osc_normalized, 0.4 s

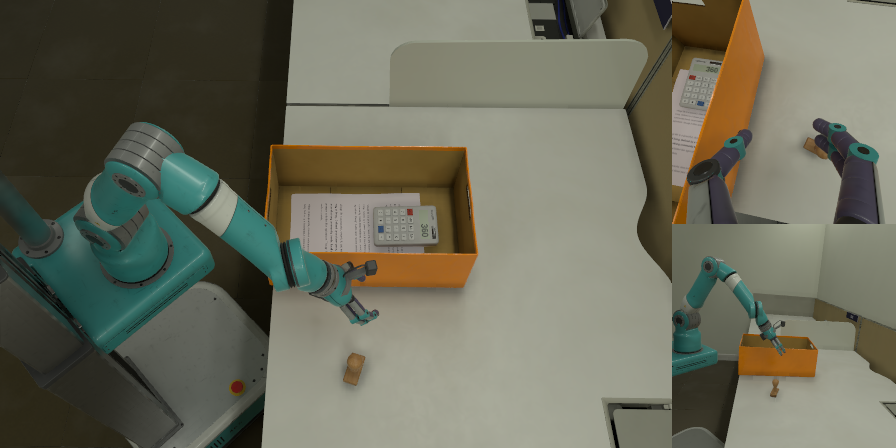R 306 -401 194, 48 -31 -82, -54 -84 1, 62, tips 0 -40 123, 10 35 123, -10 38 123. Camera -31 -682 1247, 34 35 -87, 72 -70 -1

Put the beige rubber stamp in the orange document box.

[-0.404, -0.158, -0.333, 0.007, -0.017, 0.076, 0.05, 0.000, 0.022, -0.003, 0.000, -0.023, -0.003, 0.000, -0.026, -0.003]
